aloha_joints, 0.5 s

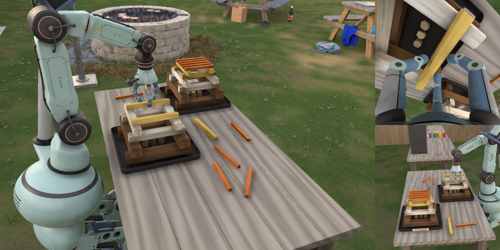R joints 2 -21 121 1 66 -77, 295 -6 183, 0 1 -100, 25 97 1, 44, tips 0 -30 147, 26 15 147, -26 15 147. Torso joints 80. Base. Camera -229 -1050 763, 49 70 -52, 82 -57 2
[0.028, -0.358, 2.111, 0.013, 1.156, -1.351, 0.31, 0.000, -0.030, 0.147, 0.026, 0.015, 0.147, -0.026, 0.015, 0.147, 0.080, 0.000, 0.000, 0.000]

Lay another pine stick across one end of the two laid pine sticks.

[0.088, -0.190, 1.830, 0.019, 1.276, -1.190, 0.33, 0.000, -0.031, 0.147, 0.027, 0.016, 0.147, -0.027, 0.016, 0.147, 0.080, 0.000, 0.000, 0.000]
